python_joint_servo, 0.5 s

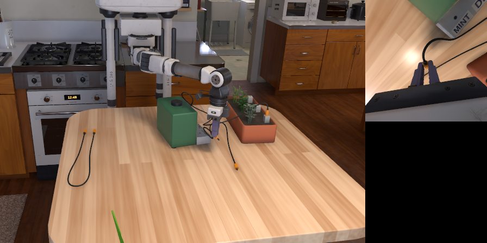R joints 4 100 -97 47 -78 93 -17, 884 223 99, -1 -2 -100, -86 51 0, 12. Torso joints 678. Base. Camera 2189 -178 737, -90 19 -40, 19 98 4
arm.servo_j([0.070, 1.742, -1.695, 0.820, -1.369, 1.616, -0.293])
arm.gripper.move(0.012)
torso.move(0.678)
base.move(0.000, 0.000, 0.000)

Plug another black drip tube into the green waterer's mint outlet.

arm.servo_j([0.032, 1.803, -1.772, 0.952, -1.427, 1.793, -0.605])
arm.gripper.move(0.000)
